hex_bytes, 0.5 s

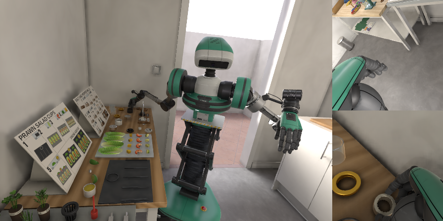R -306 586 1664, -31 93 -22, -58 0 81, 22, tips 15 21 125, 15 72 126, 6 44 73, -10 40 65, -21 39 58. L 520 333 664, 0 100 0, 38 0 93, 96, tips 15 12 123, 21 -106 124, 4 -106 125, -13 -107 122, -28 -104 102. Base. Camera 1397, 3 33 94, 100 -10 0

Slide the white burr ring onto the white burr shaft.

8CE6F163A84A801747EE98008337F68057CB7F68018017C68027FE7C78068017DE800800800800800800000800800800800800800800800800800800800800800800800800800
